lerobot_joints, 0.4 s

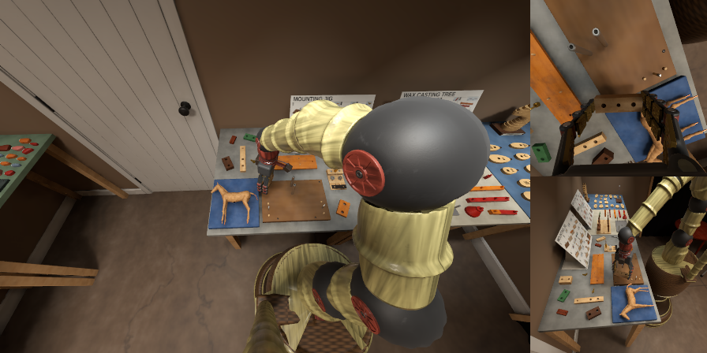R joints -24 -2 28 111 0 41 -44, 441 181 103, 2 1 -100, -92 39 -1, 89. Torso joints 172. Base. Head 0 58. Camera 44 193 798, 52 0 -85, 0 -100 0
{"j1.pos": -23.6, "j2.pos": -1.8, "j3.pos": 28.2, "j4.pos": 111.0, "j5.pos": 0.1, "j6.pos": 41.3, "j7.pos": -43.6, "grip.pos": 67, "t1.pos": 172.1, "forward.pos": 0.0, "left.pos": 0.0, "turn_left.pos": 0.0, "pan.pos": -0.2, "tilt.pos": 58.4}

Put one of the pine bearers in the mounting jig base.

{"j1.pos": -28.6, "j2.pos": -12.0, "j3.pos": 29.8, "j4.pos": 122.5, "j5.pos": 0.3, "j6.pos": 39.0, "j7.pos": -60.9, "grip.pos": 61, "t1.pos": 172.1, "forward.pos": 0.0, "left.pos": 0.1, "turn_left.pos": 0.0, "pan.pos": -0.2, "tilt.pos": 58.4}
